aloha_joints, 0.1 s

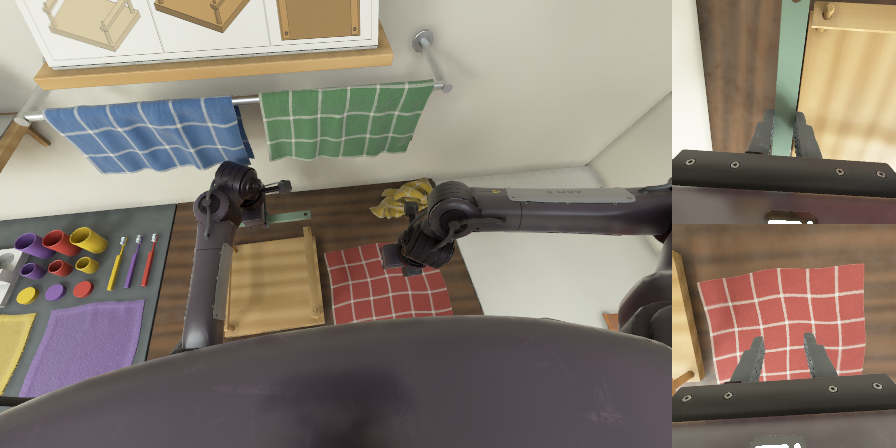R joints 65 59 -99 127 -63 -42 149, 352 -193 933, 26 1 -97, 0 -100 -1, 44. L joints 11 -4 -5 89 -24 -92 -61, 528 130 912, 14 -5 -99, -99 0 -14, 21. Torso joints 862. Base. Head -8 60. Camera 121 -11 1556, 49 -7 -87, -14 -99 0
[0.194, -0.072, -0.080, 1.556, -0.419, -1.608, -1.071, 0.19, 1.137, 1.036, -1.731, 2.214, -1.094, -0.725, 2.598, 0.40, 0.862, 0.000, 0.000, 0.000, -0.138, 1.049]

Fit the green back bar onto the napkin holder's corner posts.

[0.190, -0.109, -0.050, 1.567, -0.427, -1.690, -1.087, 0.15, 1.137, 1.036, -1.731, 2.214, -1.094, -0.725, 2.598, 0.40, 0.862, 0.000, 0.000, 0.000, -0.138, 1.049]
